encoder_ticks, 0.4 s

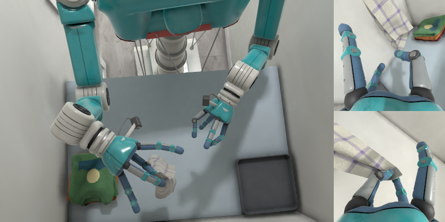R joints 52 11 11 113 50 -85 4, 547 -126 1347, 66 73 -14, 26 -5 96, 0, tips 0 4 121, 75 0 122, 0 9 127, -84 0 118. L joints 24 8 -28 124 16 -64 106, 475 7 1131, 72 -63 -28, -62 -77 13, 34, tips 0 24 123, 90 0 114, 0 -24 123, -96 0 108. Torso joints 554. Base. Camera 482 -100 1932, -13 2 -99, 16 99 0
2642,2169,2174,3334,2615,1083,2096,0,0,4,121,75,0,122,0,9,127,-84,0,118,2324,2142,1732,3461,2236,1315,3252,34,0,24,123,90,0,114,0,-24,123,-96,0,108,554,0,0,2048

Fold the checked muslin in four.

2642,2169,2173,3334,2616,1083,2096,0,0,33,91,75,0,122,0,-39,70,-85,0,118,2324,2142,1732,3461,2235,1315,3252,34,0,23,124,94,0,110,0,-24,123,-96,0,109,554,0,0,2048
